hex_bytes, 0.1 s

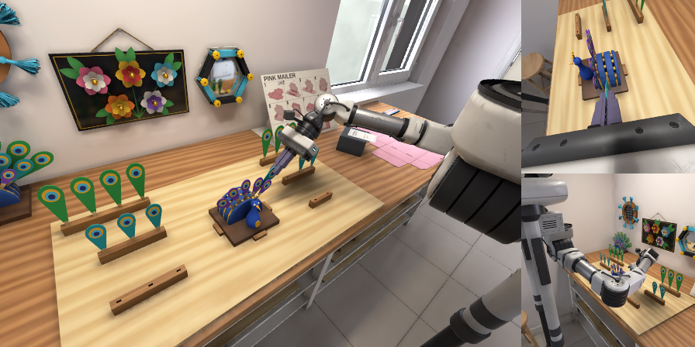R 77 396 562, -57 71 -42, -59 -1 81, 1. Base. Camera 527, 5 59 80, 100 -8 0

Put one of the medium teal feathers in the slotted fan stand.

806800835800800800FFB800800800
